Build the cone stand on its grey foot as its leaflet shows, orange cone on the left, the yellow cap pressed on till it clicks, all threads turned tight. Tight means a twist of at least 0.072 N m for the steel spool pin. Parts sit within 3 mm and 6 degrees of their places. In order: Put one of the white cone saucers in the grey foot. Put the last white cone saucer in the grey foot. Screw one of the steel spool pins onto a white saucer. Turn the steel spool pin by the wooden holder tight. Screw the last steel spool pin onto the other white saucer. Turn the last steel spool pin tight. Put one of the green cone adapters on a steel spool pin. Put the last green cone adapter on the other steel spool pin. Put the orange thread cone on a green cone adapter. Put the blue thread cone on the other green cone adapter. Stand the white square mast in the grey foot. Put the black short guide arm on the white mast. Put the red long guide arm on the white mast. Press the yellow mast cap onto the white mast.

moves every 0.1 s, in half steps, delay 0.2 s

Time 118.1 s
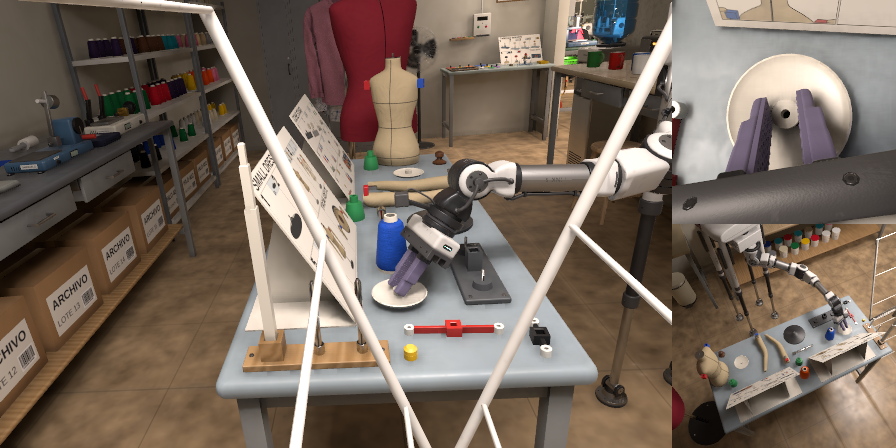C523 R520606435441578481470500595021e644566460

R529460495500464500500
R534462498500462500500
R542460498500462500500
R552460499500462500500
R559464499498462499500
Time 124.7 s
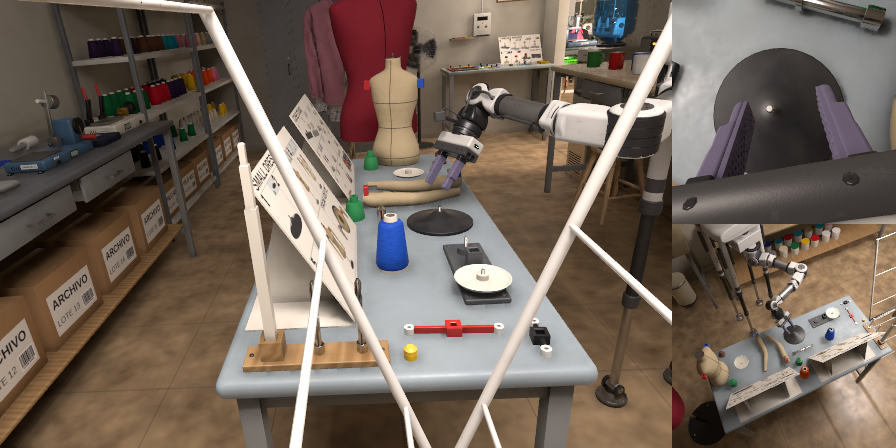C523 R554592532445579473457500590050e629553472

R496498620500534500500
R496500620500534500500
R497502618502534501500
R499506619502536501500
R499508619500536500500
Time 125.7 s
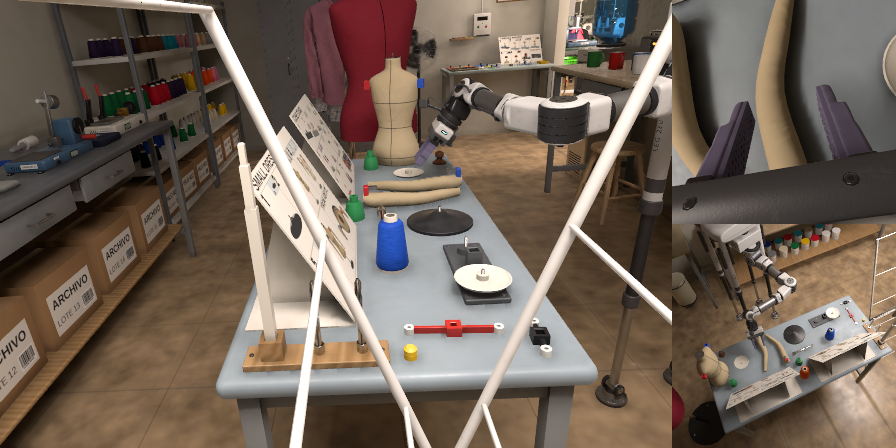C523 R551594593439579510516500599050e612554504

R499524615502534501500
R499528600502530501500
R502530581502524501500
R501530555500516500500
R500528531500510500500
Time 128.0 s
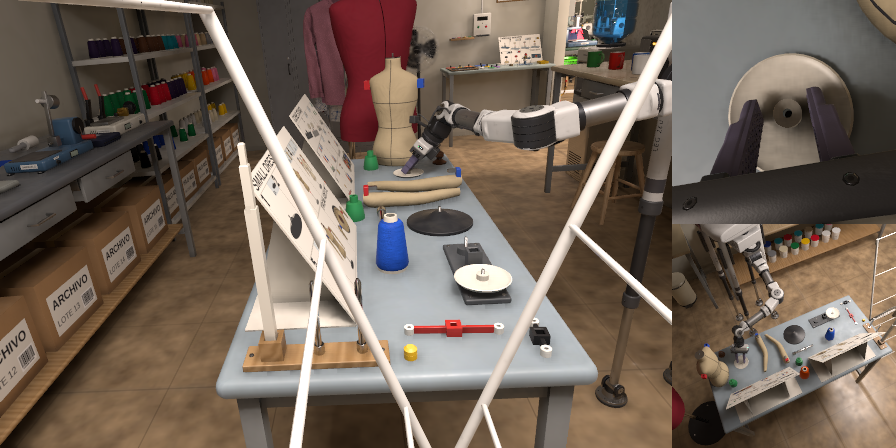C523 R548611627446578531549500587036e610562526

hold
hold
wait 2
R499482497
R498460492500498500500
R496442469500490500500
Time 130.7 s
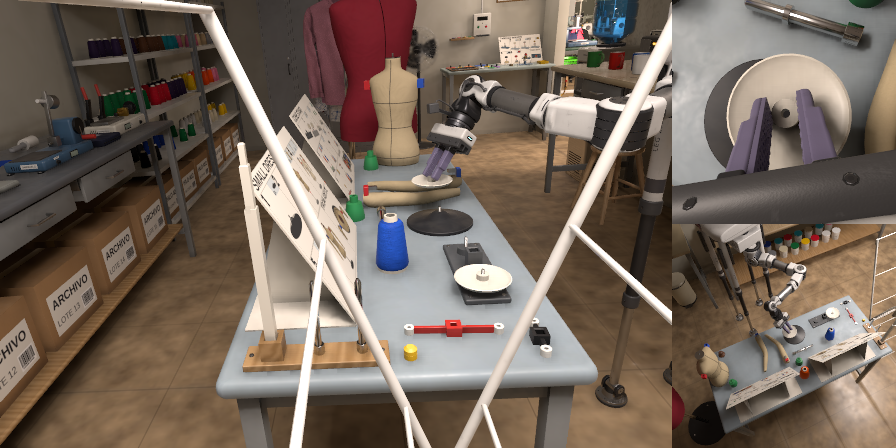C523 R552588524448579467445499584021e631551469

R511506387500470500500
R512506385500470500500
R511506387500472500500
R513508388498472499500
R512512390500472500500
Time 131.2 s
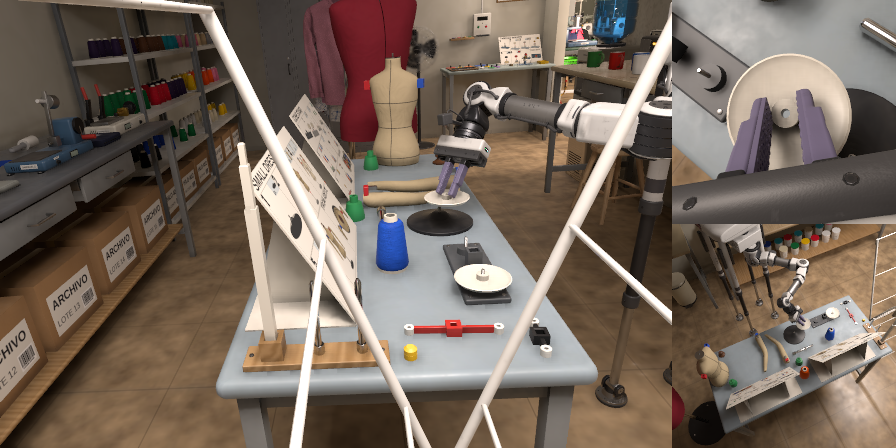C523 R556590495459579454425499566021e642552458

R511516403500474500500
R507520420500480500500
R507522448498488499500
R505522470498492499500
R501514487
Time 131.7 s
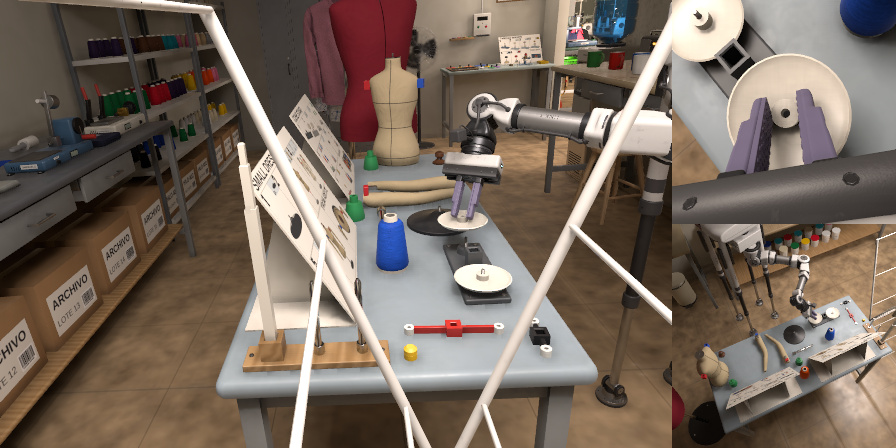C523 R559594472469579447414500551021e650554453

hold
R500500500
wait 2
R502504501501500503500
R502508504
R502512504
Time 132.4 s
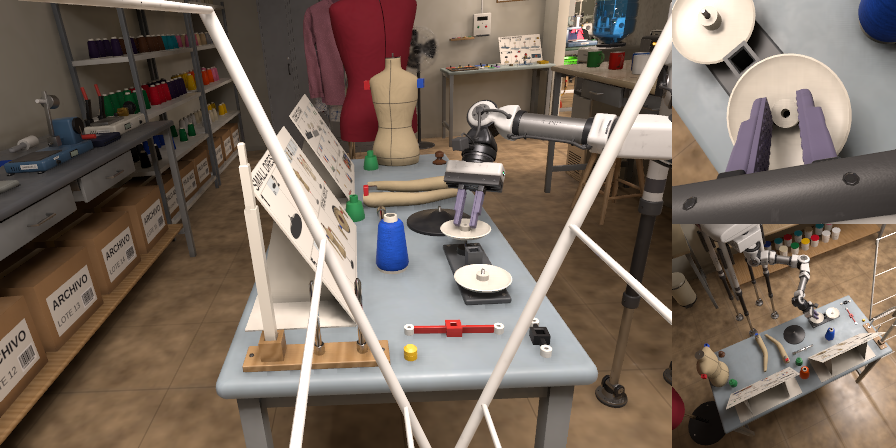C523 R559596471470579446413500549021e651555452

R502512504
R502510501
R500508500
R500508500
R500510500
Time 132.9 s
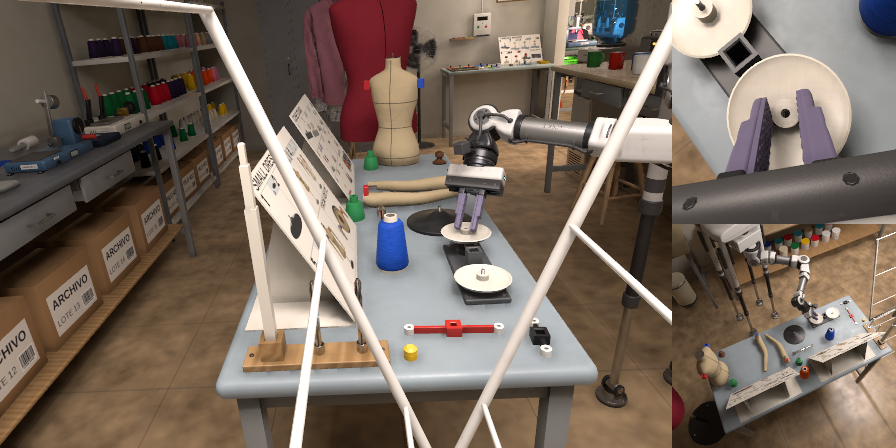C523 R560599471469579447413499549021e651557452

R500514500
R500518500
R500518500
R500516500
R500516500
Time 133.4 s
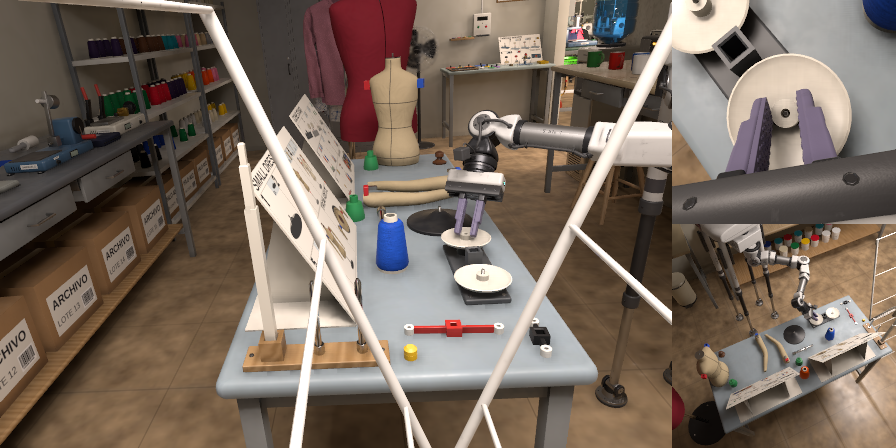C523 R560602471469579447413499549021e651559453

R500514500
R500510500
hold
hold
R500502500500500500515
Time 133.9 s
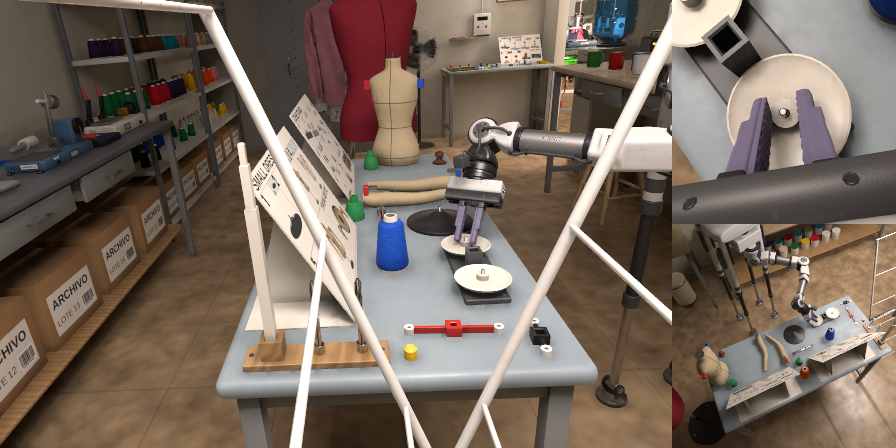C523 R559605471469579446413499549021e651560453

hold
hold
hold
hold
hold
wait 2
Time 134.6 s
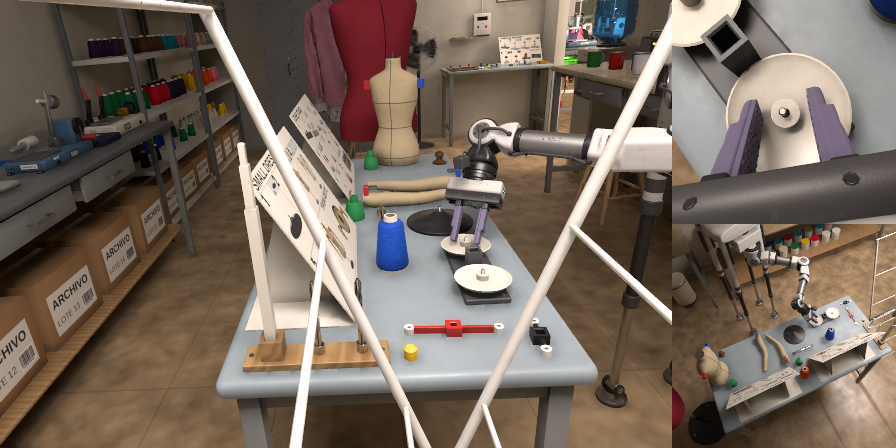C523 R559606471469579446413499549036e651560453

R505488508
R511472516500500500504
R521452520504502498500e504454490
R527442514509504494500e512440484
R534434495516504489500
R535434477523506486500
R533442466523508486500
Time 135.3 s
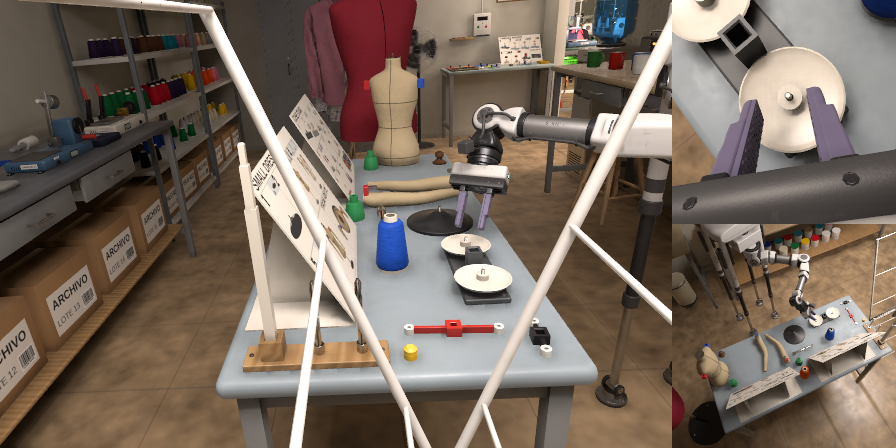C523 R565594474471583452414499551040e654551450

R527454465520508487500
R518468471514506490500
R511478479509504494500
R506490490
hold
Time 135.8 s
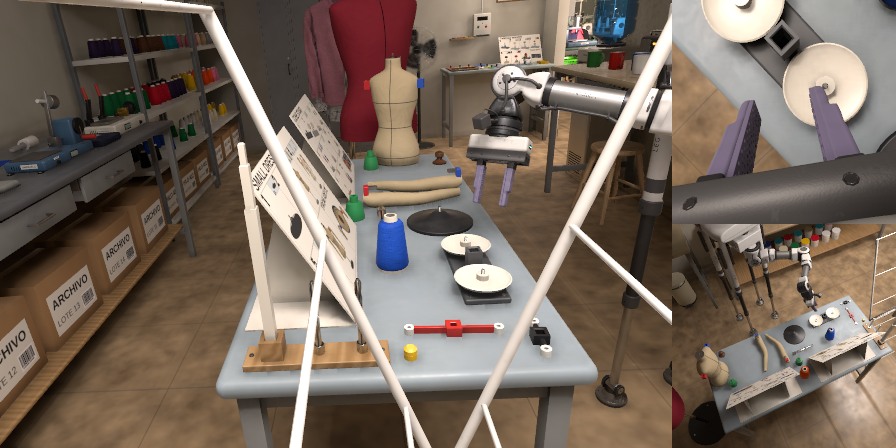C523 R571583467477591467417499556040e662547446

hold
R500500500
hold
B506502500
B515505500
B527509500
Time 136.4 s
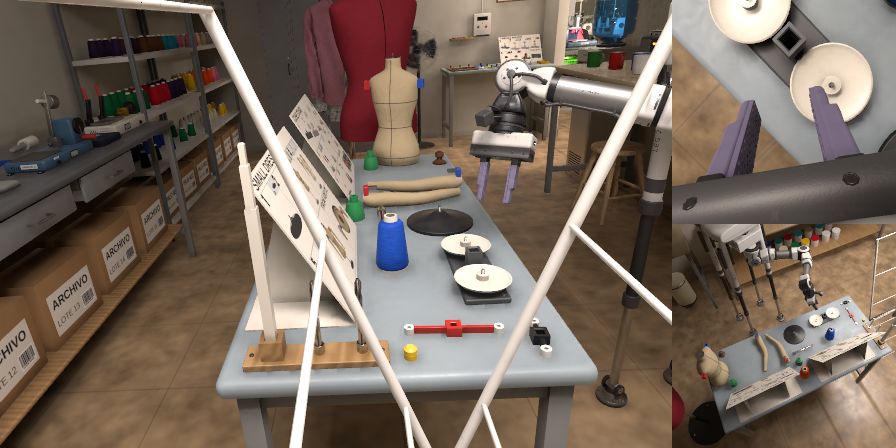C523 R571582466477591467417499556040e662547445

B538513500
B548516500
B556519500
B561521500
B565522500
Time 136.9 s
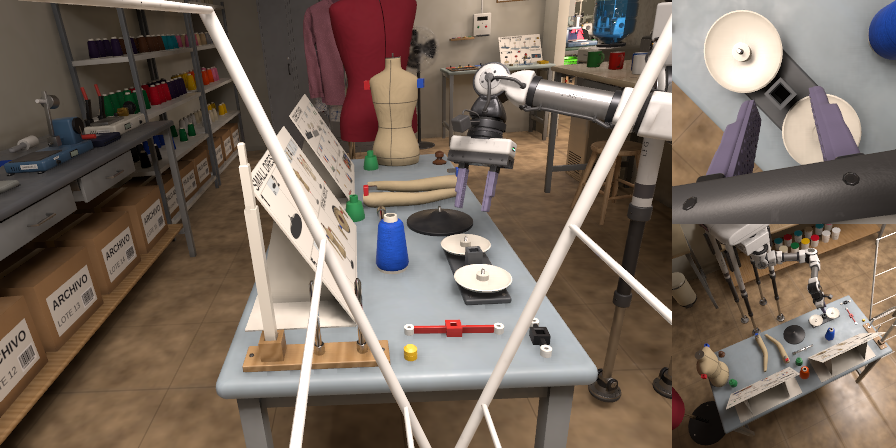C523 R551582452477591467417499556040e645547433

B566522500
B566522500
B563521500
B558520500
B552518501
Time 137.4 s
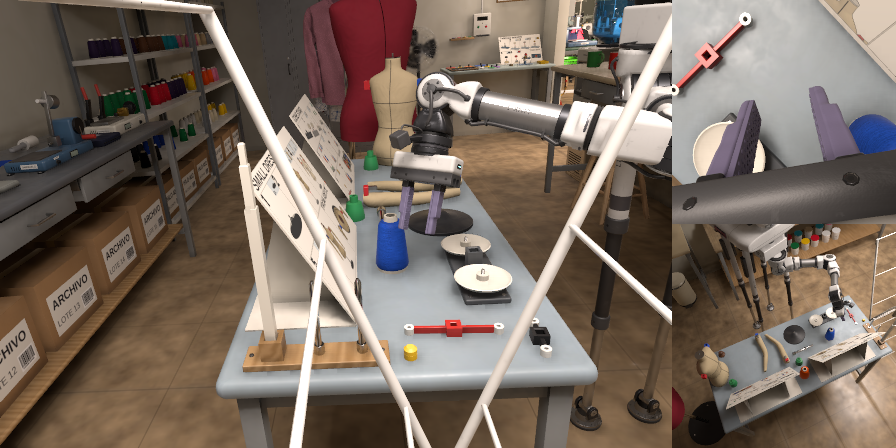C523 R522583433477592467417499556040e615547413

B544515500
B534511500
B523508500
R502498501500500500500 B511504500
R502498501
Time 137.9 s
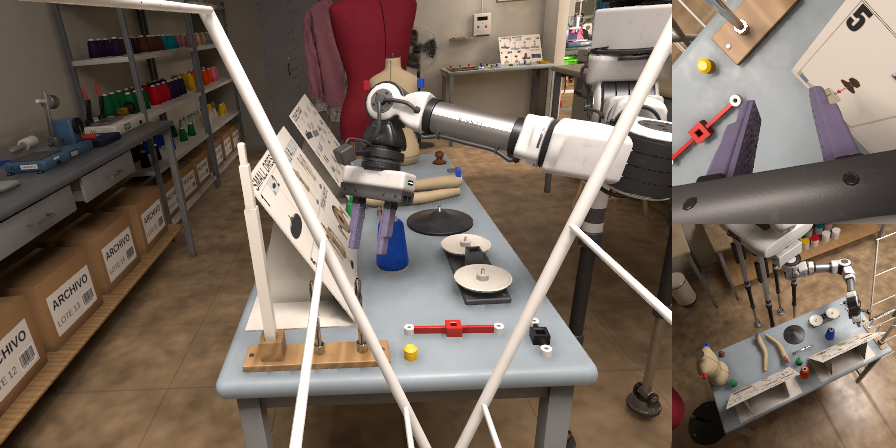C523 R506583422477592467417499556040e597547401

hold
hold
hold
R497492486505502496500
R494478472510504492500
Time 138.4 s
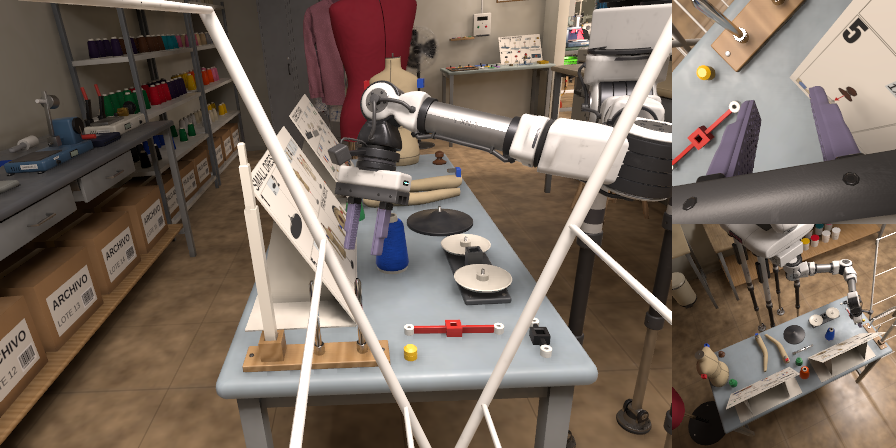C523 R506583422477592467417499556040e597547401

R487466452516506489500
R483462440521506485500
R477464427523506481500e485454509
R470468423524504480500e461450521
R457474429524506480500
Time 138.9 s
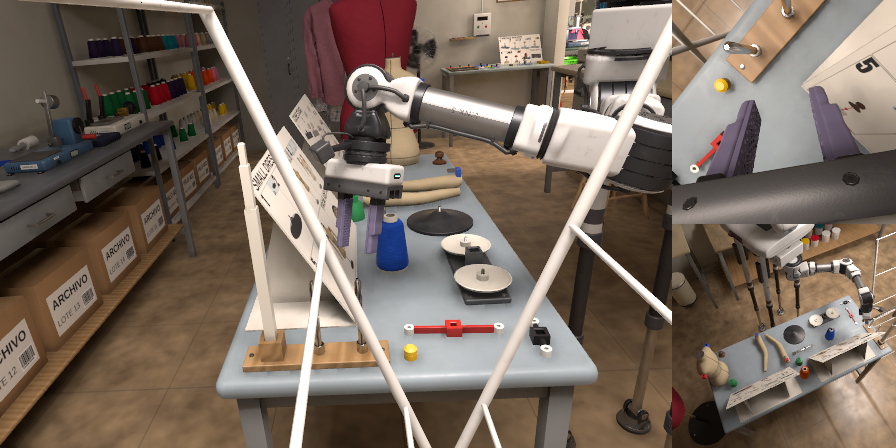C523 R502574407488598484420500560040e595541401

R444486442522508480500
R439504465516514486500
R444518489507518493500
R460526501502516497500
R477528502
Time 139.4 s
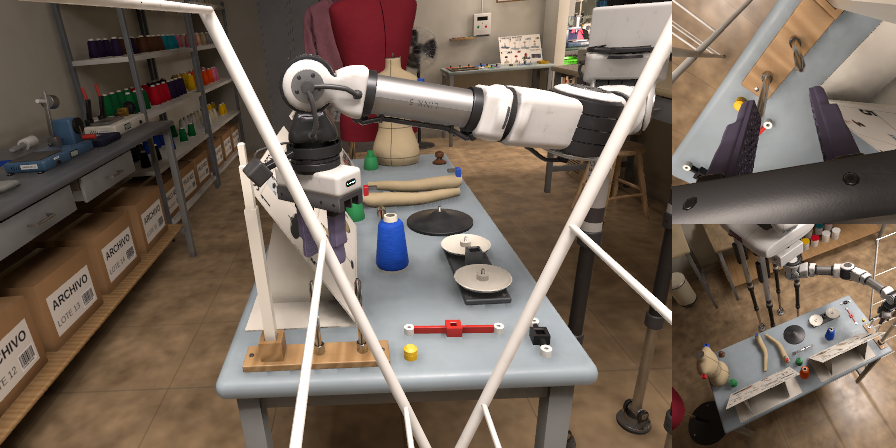C523 R489573397500600500427500568040e576535414

R493522500
hold
R500502500
hold
hold
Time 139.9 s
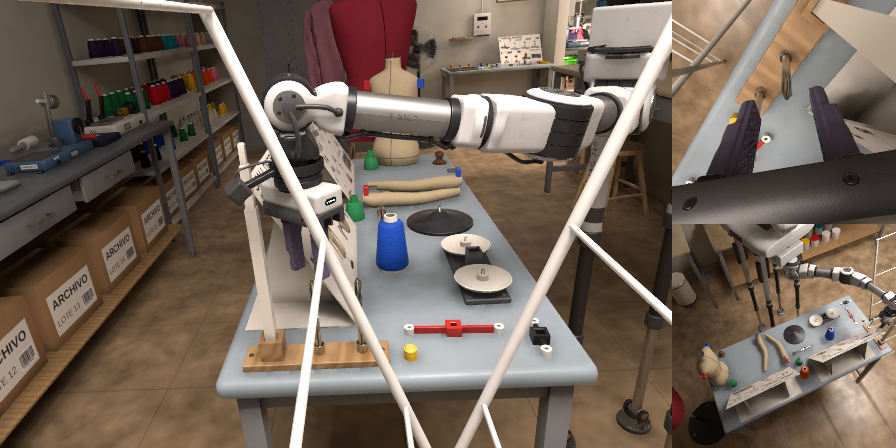C523 R487577397500600500428500570040e573536417

hold
R502508501499502502500
R501518503
R500524500501502503500
R499528502
R500538500500500500500
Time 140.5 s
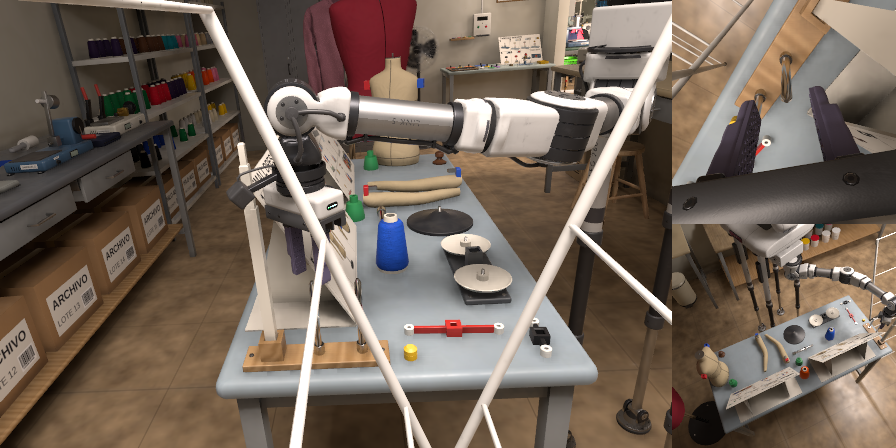C523 R487580397499600500429499570040e574538415

R500548500500500500484
R500546500
R500534500
R500522500
R500514500
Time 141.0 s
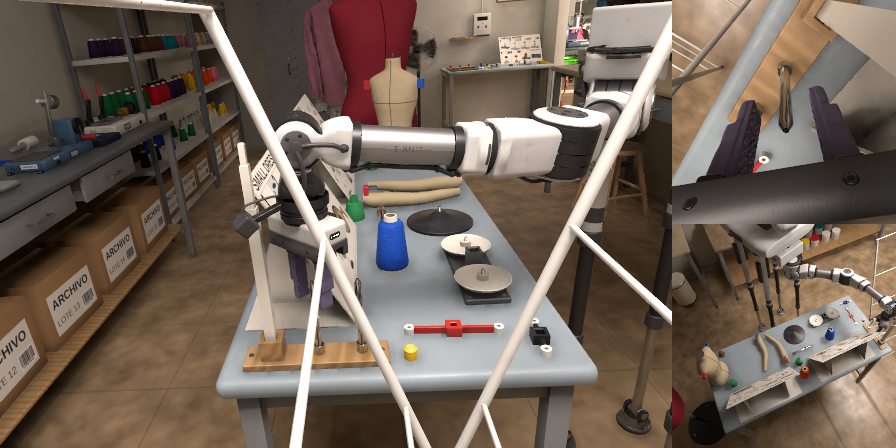C523 R487590397499600500429499570026e575543414

R500508500
hold
hold
R500498500500500500476
hold
hold
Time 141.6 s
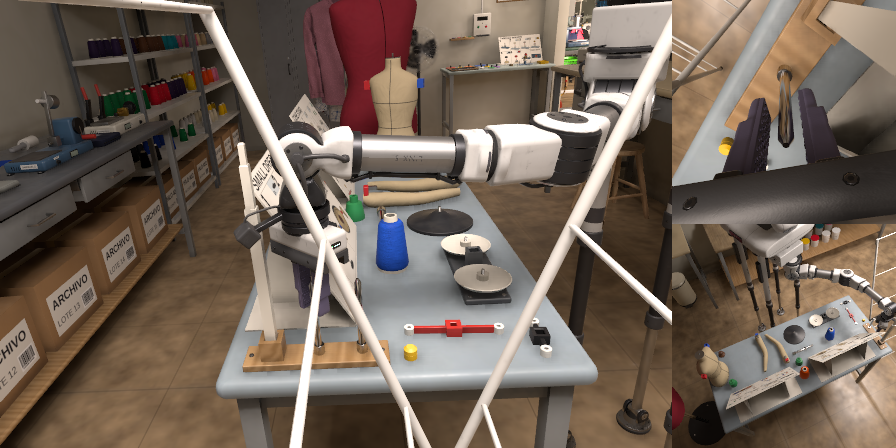C523 R487592397499600500429499570024e575544414

hold
hold
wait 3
R500488500
R502474501500498500500
R504456505500494500500
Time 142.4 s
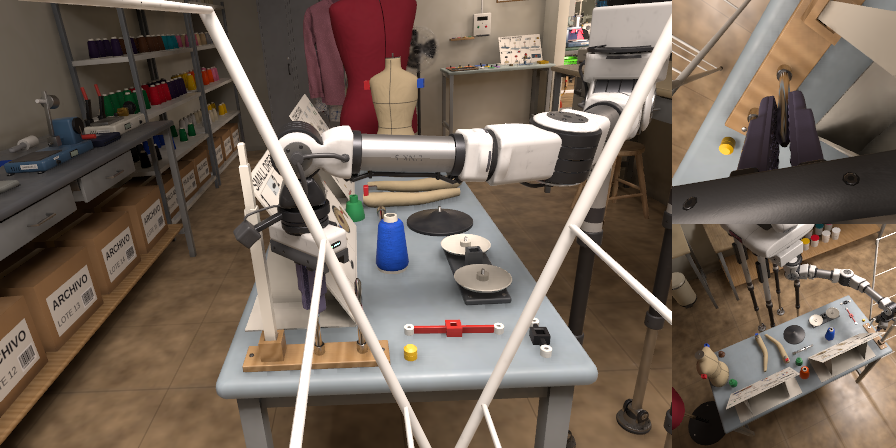C523 R487592397499600500429499570009e575544414

R509448508500488500500
R517450515500478500500
R524460522499468497500
R528470527501464498500
R533472527500462500500
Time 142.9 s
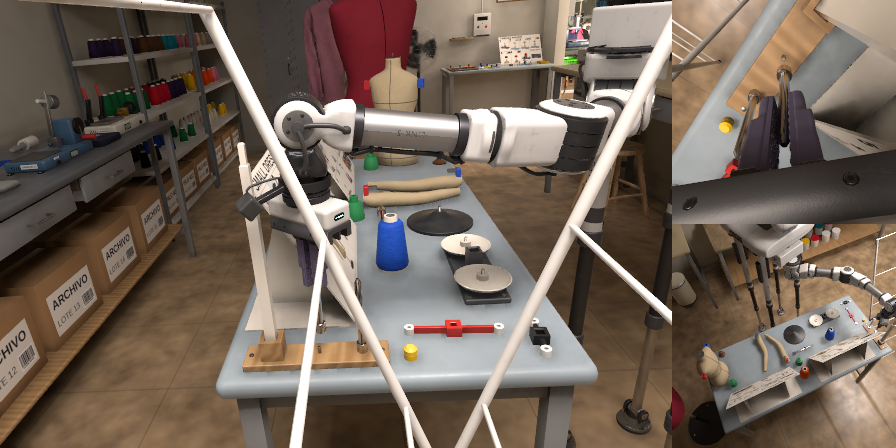C523 R490580400499600499419499559009e578539412

R539474529500462500500
R545474530501462498500e541476476
R553476533501462498500e554456474
R563476535501462498500e560460471
R575478539502464501500e567474468
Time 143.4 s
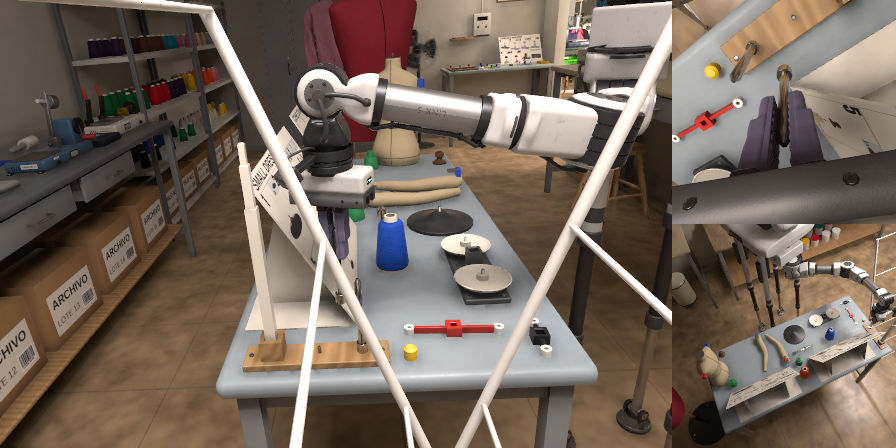C523 R499574407499600499405500532009e588534406

R584482543503464499500e571482469
R593488544501462498500e584460475
R597492544501462498500e584458479
R599498545501462498500
R595500545503462499500
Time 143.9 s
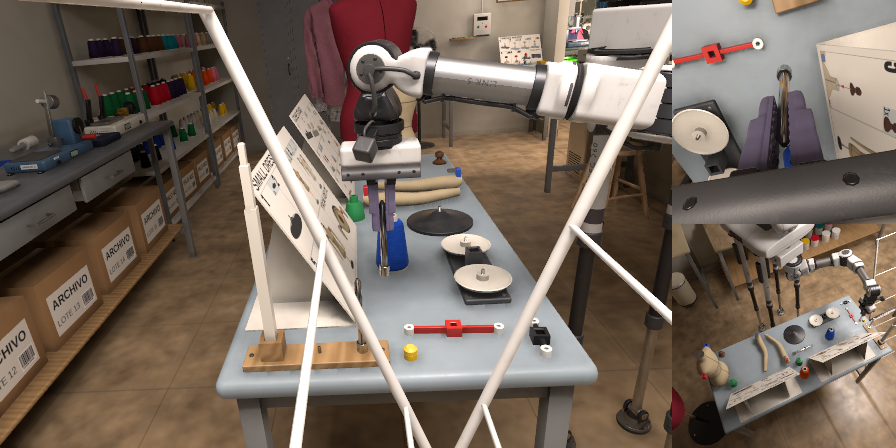C523 R522570419499600499400499496009e608525399

R593506544503462499500
R591510543503464499500
R591514543501464498500
R588518540501464498500
R578526537501466498500e559506496
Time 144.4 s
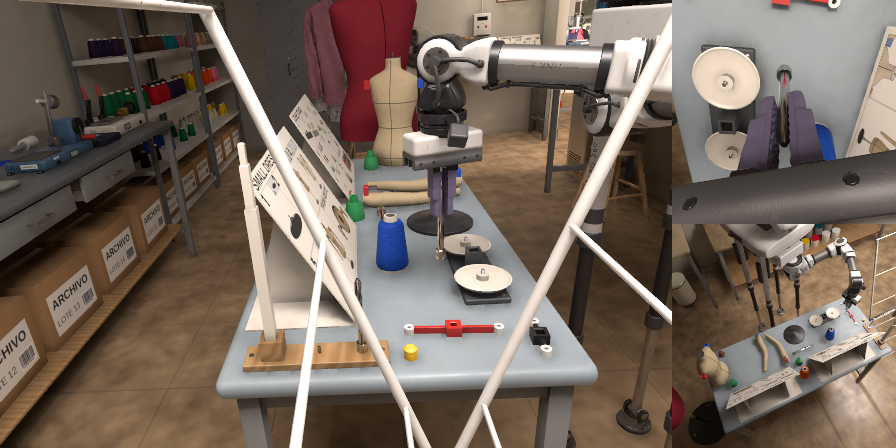C523 R543572430499600499406499467009e627522396

R564530530503472499500e549512497
R539530520503482499500
R522526509500492500500
R508516505500496500500
R503506502
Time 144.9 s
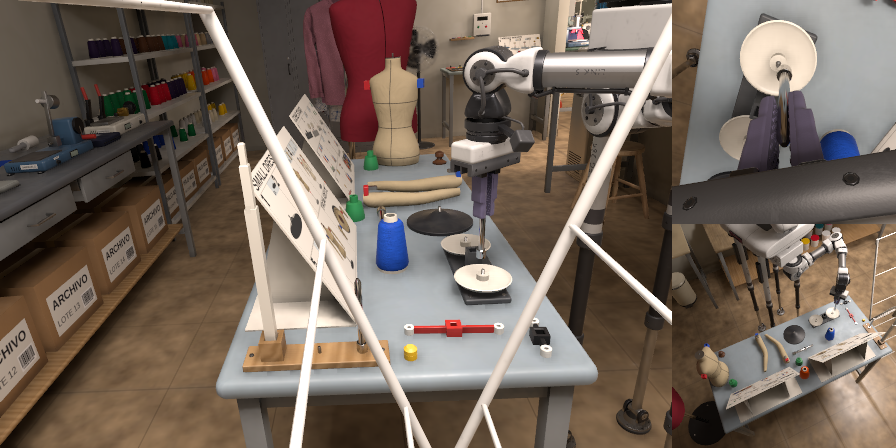C523 R559578438500600500416500446009e638524395

R500500500
hold
hold
R499506502
R499512502
R501514503
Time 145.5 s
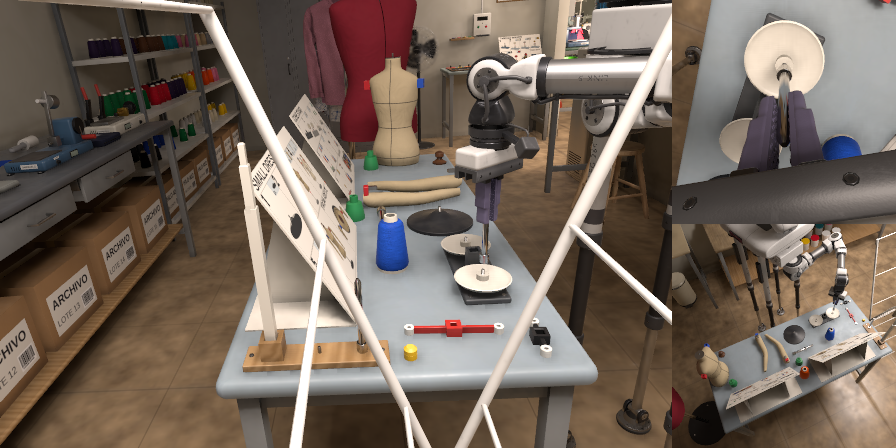C523 R560581438500600500417500445009e638524395

R499514502
R499512502
R500508500
R500508500
R500508500
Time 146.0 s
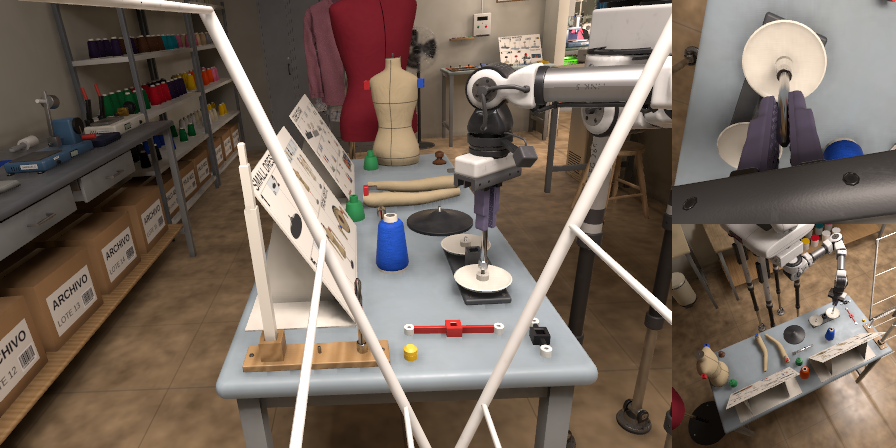C523 R560584438500600500417500445009e638525395

R500508500
R500508500
hold
hold
R501504498498546499500
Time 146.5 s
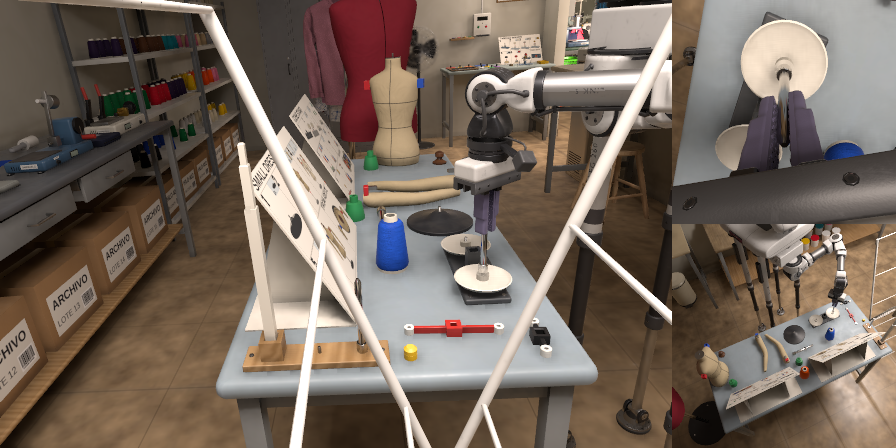C523 R560585439500600500417500445009e638526395

R501504498498594499500
R501504498500618500500
R501504498500618500500e498542492
R503504499500620500500
R503504499500620500500
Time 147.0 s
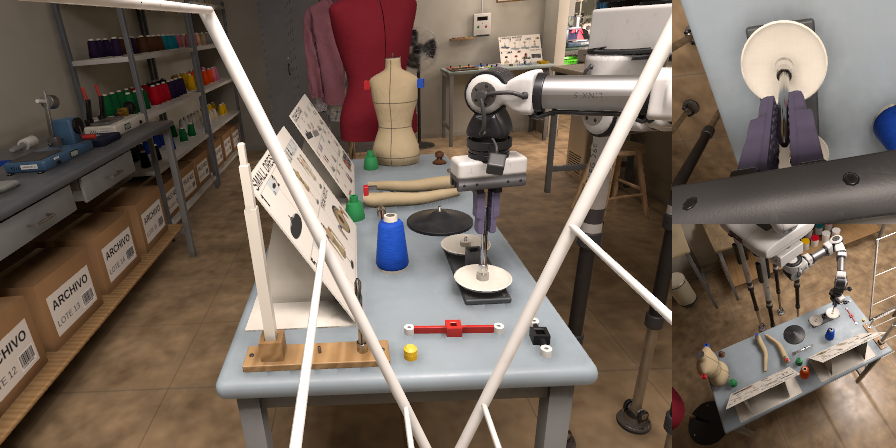C523 R559585438500600500403500523009e637531394

R503504499500620500500
R503504499500620500500
R503504499500620500500
R504504498500620500500e499534497
R504504498500620500500e503512499
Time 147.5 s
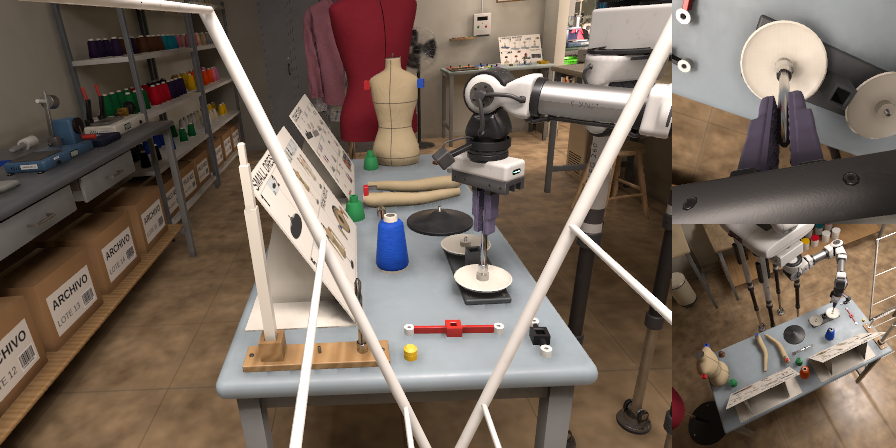C523 R559585439500600500462500592009e635538393

R504504498500620500500e510492499
R504504498500618500500
R504504498500618500500
R505504496500620500500e507502500
R505504496500620500500e509490501
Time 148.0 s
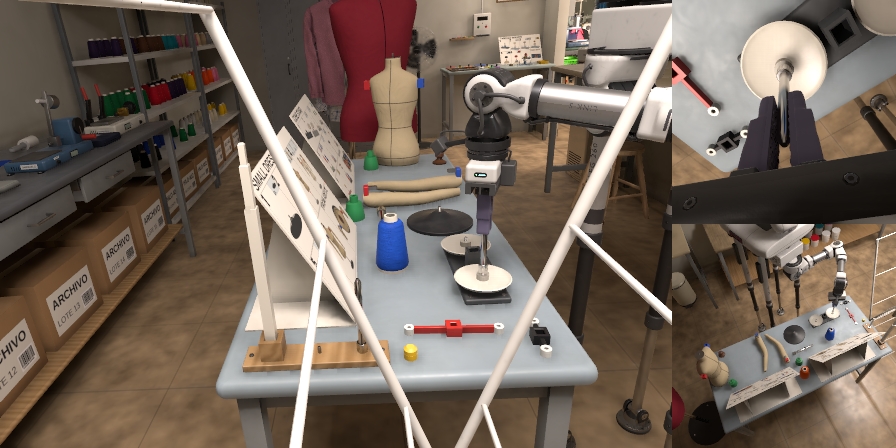C523 R559585439500600500560501580009e635540393

R503504495500620500500
R503504495500620500500
R503504495500618500500e503514499
R503504495500618500500e506490501
R501504494500620500500
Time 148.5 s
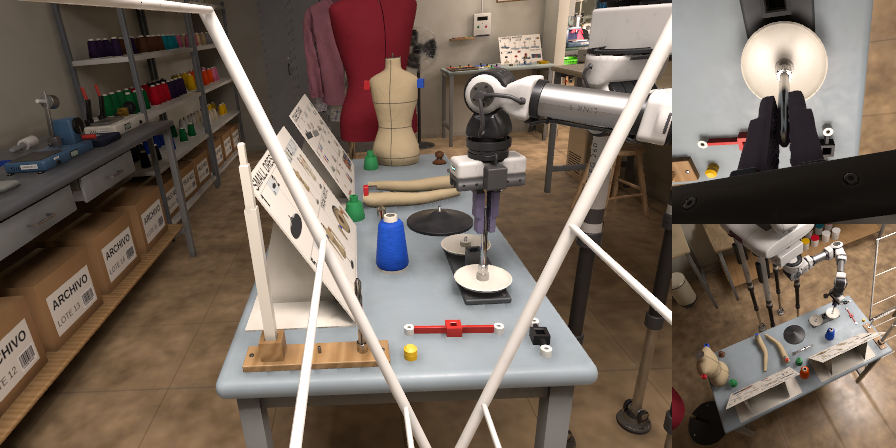C523 R559585439500600500599500487009e635541393

R501504494500620500500
R500504496500618500500e500508500
R500504496500618500500e503482502
R500504496500620500500
R500504496500612500510
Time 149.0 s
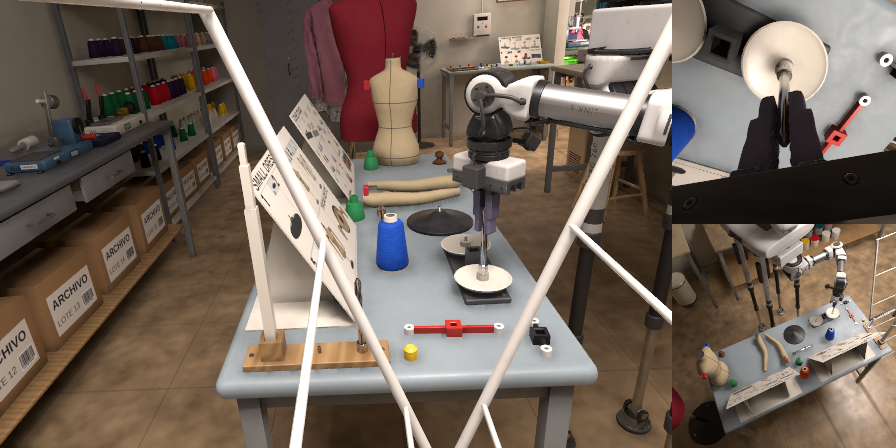C523 R560585439500600500539500408009e635539393

R500504496500574500506
hold
hold
hold
hold
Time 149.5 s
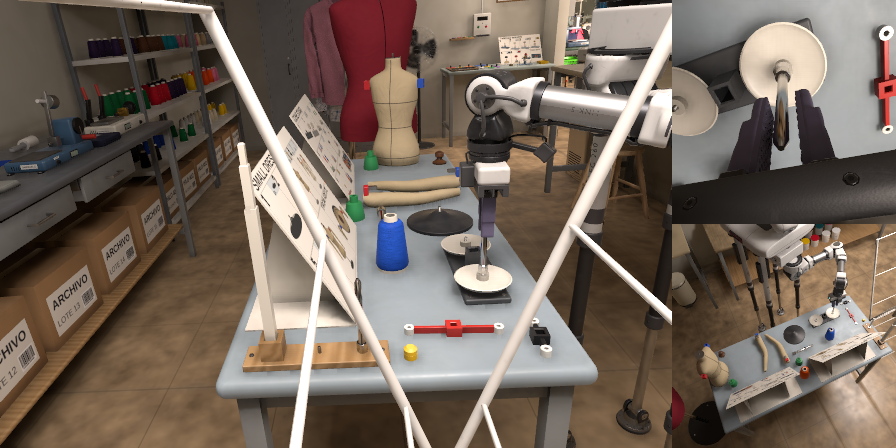C523 R560586438500600500487500401015e635541393

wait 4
R501500503
hold
hold
hold
R500500500500454500500
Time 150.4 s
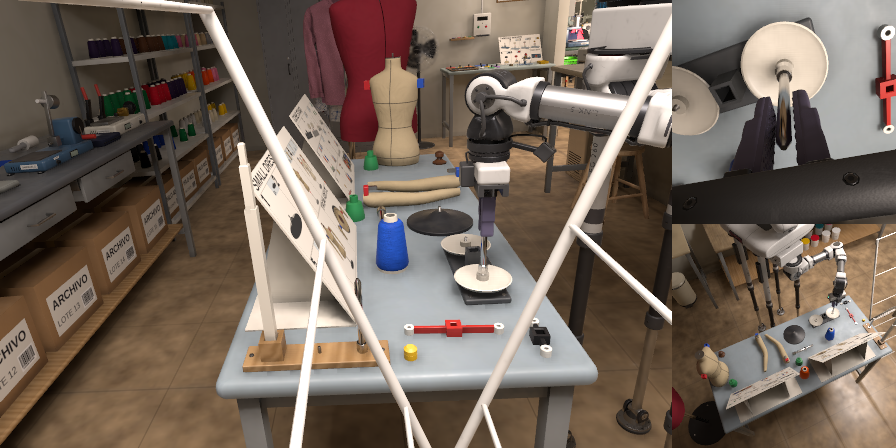C523 R560586439500600500487500401015e635541393

R500500500500408500500
R501500498500384500500
R500500500500382500500
R500500500500382500500
R500500500500382500500
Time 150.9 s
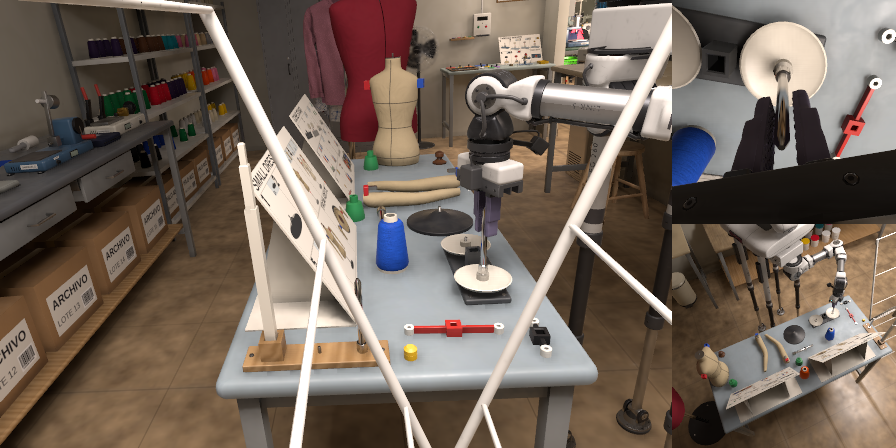C523 R560586439500600500564500423015e636536393

R500500500500382500500
R500500500500382500500
R500500500500382500500
R500500500500382500500e507460507
R501500498500382500500
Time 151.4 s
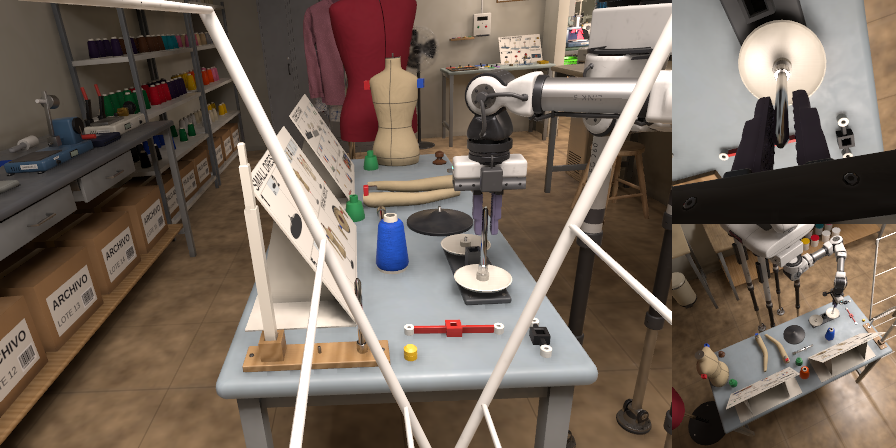C523 R560586439500600499600500506015e637529394

R500498500502382501500
R500498500502382501500
R500500500500382500500
R500500500500382500500
R500500500500382500500e501492503
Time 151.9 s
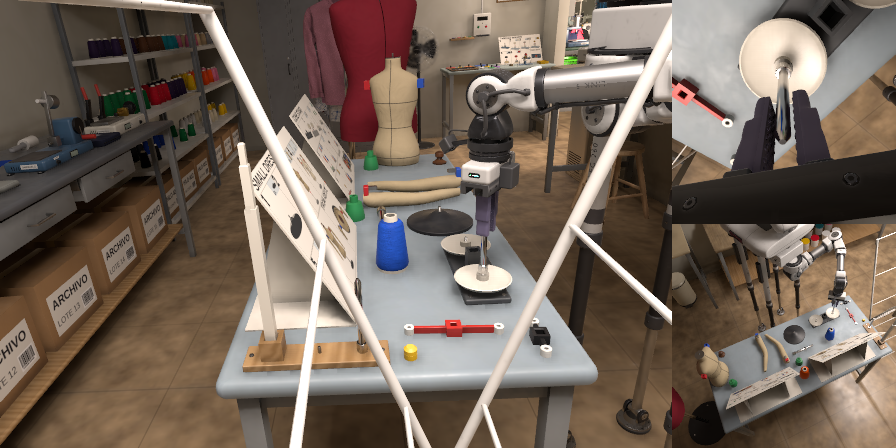C523 R560586439500600500535500594015e638518397

R500500500500382500500e503500499
R500500500500382500500e502496501
R500500500500382500500e500500500
R500500500500382500500e500498500
R500500500500382500500e499510497
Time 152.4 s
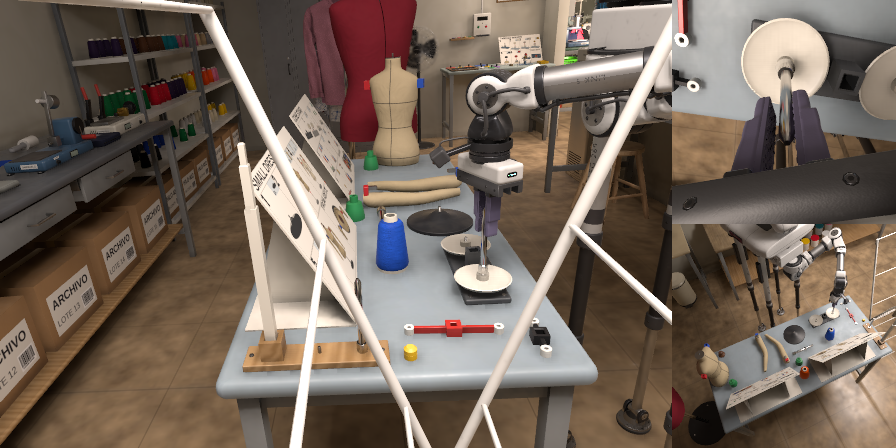C523 R560586438500600500445500584015e639516398

R500500500500380500500e500502500
R499500502500382500500e499494502
R500500500500382500500e497500501
R500500500500382500500
R500500500500388500500e500480507
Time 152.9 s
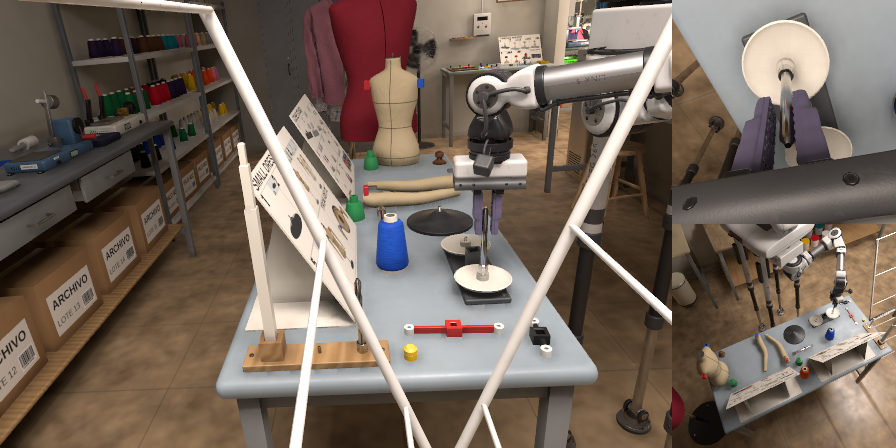C523 R560586439500600499400500495015e638516398

R500500500500428500500
hold
R500500500500496500500
R500500500500500500485
hold
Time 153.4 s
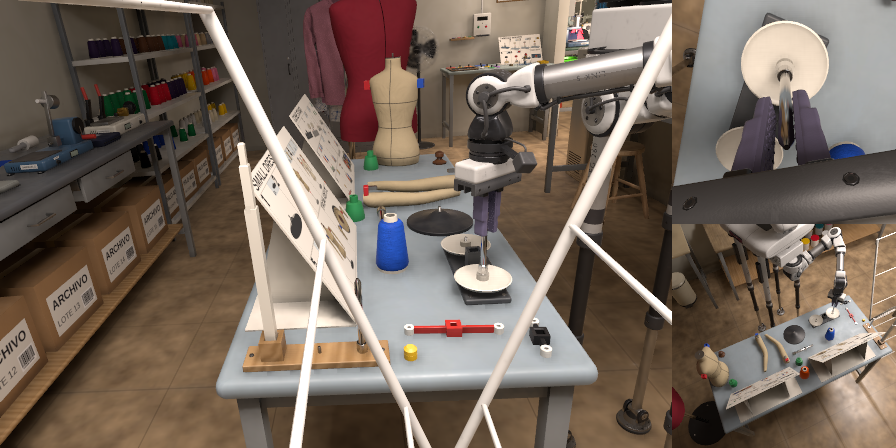C523 R560586439500600500417499445015e639514399

hold
hold
hold
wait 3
R502500501500546500500
R502500501500592500500
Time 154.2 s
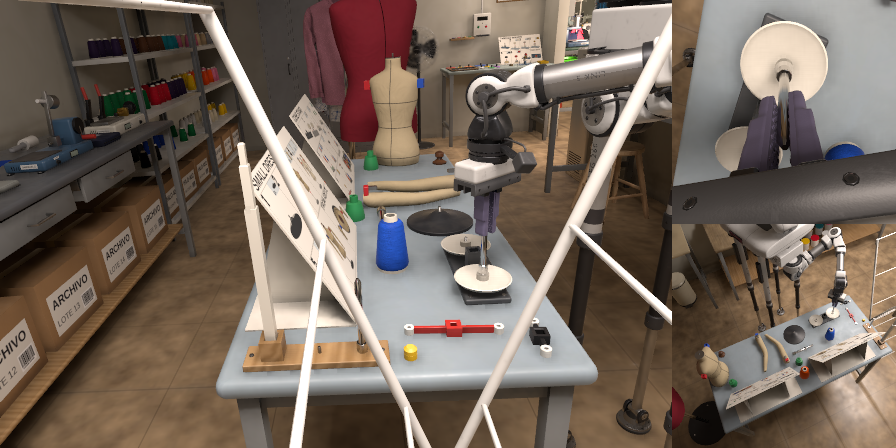C523 R560586438500600500417499445009e639514399

R502500501500616500500
R502500501500620500500
R502500501500620500500e498544487
R503500502500620500500
R504500500500620500500
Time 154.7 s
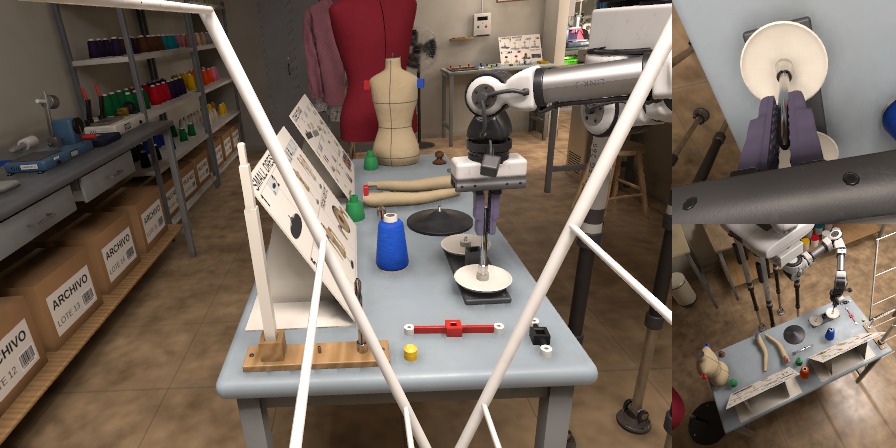C523 R559586438500600500406500533009e638522396

R504500500500620500500
R504500500500620500500
R504500500500620500500
R506500499500620500500e499536494
R506500499500620500500
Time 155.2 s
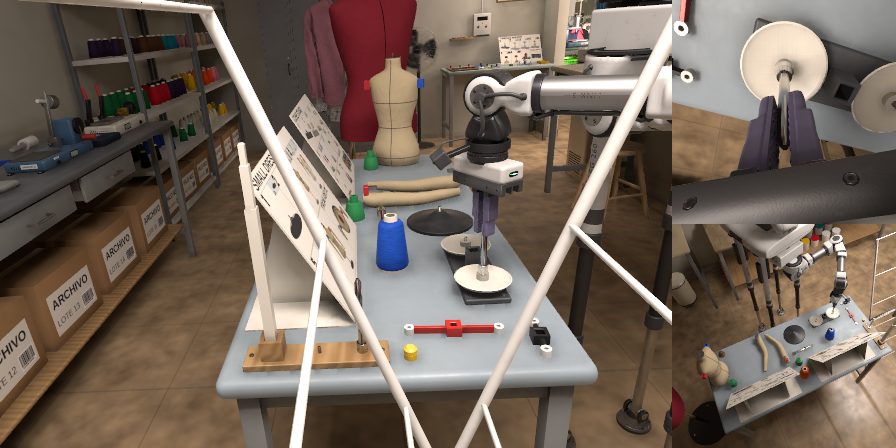C523 R559586439500600500471500596009e636530394

R506500499500620500500
R506500499500620500500
R507500497500620500500
R505500496500620500500e499536497
R505500496500620500500e501526498
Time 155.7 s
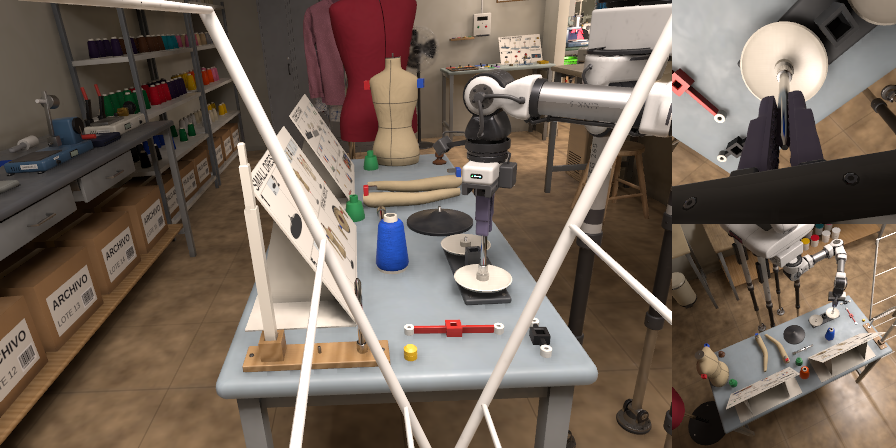C523 R559586439500600499576501565009e635538393

R505498496500618500500e503492502
R505498496500618500500
R503498495500620500500
R503498495500620500500e503510499
R503498495500618500500e509482501
